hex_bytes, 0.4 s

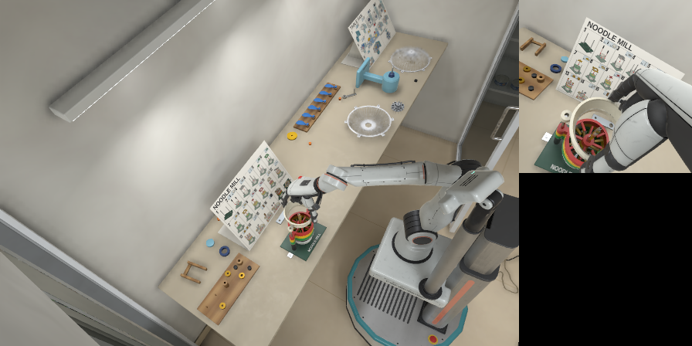R -42 1295 746, -10 99 -14, -82 0 57, 85, tips 21 -6 177, 21 136 178, 9 64 89, -14 61 80, -31 60 72. Base. Camera 1527, -13 80 59, 99 16 0

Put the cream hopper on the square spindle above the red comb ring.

7E18048AC8008008007D1800800800800800800800800800800800800800800800800800800
